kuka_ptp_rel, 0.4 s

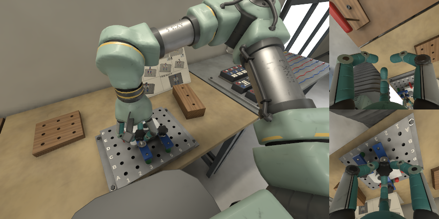R joints 118 22 -97 122 -96 97 -154, 355 -50 140, 1 -1 -100, 75 66 0, 31, tips 0 -23 146, 21 12 146, -20 12 146. L joints 134 76 -102 113 -130 150 -11, 342 427 214, 0 0 -100, 98 19 0, 30, tips 0 23 133, 20 -12 132, -20 -12 132. Torso joints 248. Base. Head -22 43. Camera 102 -29 469, 68 -27 -68, -37 -93 0

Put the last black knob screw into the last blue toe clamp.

R: PTP_REL {A1 -1.13, A2 -0.01, A3 -0.63, A4 0.85, A5 -1.20, A6 -0.90, A7 1.20}
R: GRIP(16.2)
L: GRIP(30.2)
